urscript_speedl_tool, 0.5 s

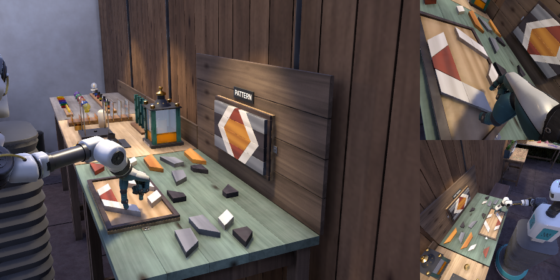R -256 564 1281, 1 100 2, 48 -2 87, 40, tips 15 9 124, 15 84 125, 6 44 70, -10 41 61, -22 39 56. Base. Camera 622, 0 27 96, 100 1 0

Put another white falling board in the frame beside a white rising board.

speedl(in_tool([-0.193, -0.007, 0.000, 0.01, -0.02, 1.13]), a=5)
rq_move(152)
set_thumb([0.000, 0.003, 0.000])
set_index([0.000, 0.000, 0.000])
set_middle([0.001, -0.001, 0.002])
set_ring([0.000, 0.000, 0.007])
set_little([0.001, -0.001, 0.005])
set_base([0.000, 0.000, 0.000])
